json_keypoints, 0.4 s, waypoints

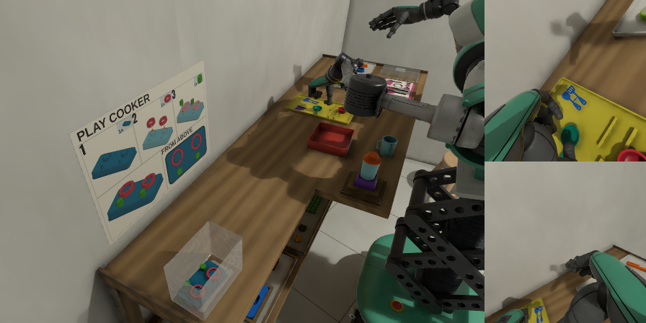R 430 -343 306, 60 48 -64, 69 -72 10, 96, tips 15 -12 123, 21 106 124, 4 106 125, -13 107 122, -28 104 102. L 574 -198 37, -1 -1 -100, -90 43 1, 23, tips 16 -21 107, 17 -74 107, 6 -44 74, -10 -40 66, -22 -39 60. Base. Camera 244 1021 650, 40 -70 -60, -87 -49 0
{"right": {"points": [358.3, -400.6, 382.8, 389.8, -300.9, 300.2, 469.6, -384.4, 311.4], "thumb": [14.9, -12.0, 123.1], "index": [21.1, 105.6, 124.2], "middle": [3.9, 106.3, 125.3], "ring": [-12.6, 106.7, 121.6], "little": [-28.1, 104.4, 102.2]}, "left": {"points": [575.9, -196.8, 156.9, 554.8, -188.7, 37.1, 593.6, -207.1, 36.7], "thumb": [16.0, -20.9, 106.6], "index": [16.5, -73.9, 107.4], "middle": [6.1, -43.8, 74.0], "ring": [-9.9, -40.2, 65.8], "little": [-21.5, -38.8, 59.8]}, "base": [0.0, 0.0, 0.000]}

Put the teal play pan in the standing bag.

{"right": {"points": [358.2, -400.3, 383.0, 389.8, -300.6, 300.4, 469.6, -384.0, 311.6]}, "left": {"points": [584.8, -188.2, 115.9, 560.3, -178.5, -3.9, 606.1, -200.1, -4.3], "thumb": [15.7, -14.9, 107.3], "index": [15.6, -78.6, 107.8], "middle": [5.7, -43.5, 73.7], "ring": [-9.9, -40.2, 66.0], "little": [-21.0, -38.8, 59.2]}, "base": [0.1, 0.0, 0.000]}
